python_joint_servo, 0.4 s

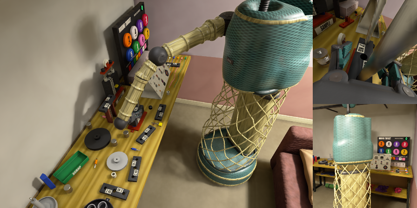R joints 86 -4 12 48 -47 -98 -20, 773 -247 113, -59 -67 -45, -75 66 0, 76. Torso joints 835. Base. Camera 972 822 1194, -24 -69 -69, -92 39 -7
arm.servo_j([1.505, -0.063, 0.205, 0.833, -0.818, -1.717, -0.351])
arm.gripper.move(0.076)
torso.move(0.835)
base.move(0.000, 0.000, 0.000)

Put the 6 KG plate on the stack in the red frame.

arm.servo_j([1.495, -0.076, 0.219, 0.784, -0.823, -1.754, -0.367])
torso.move(0.836)
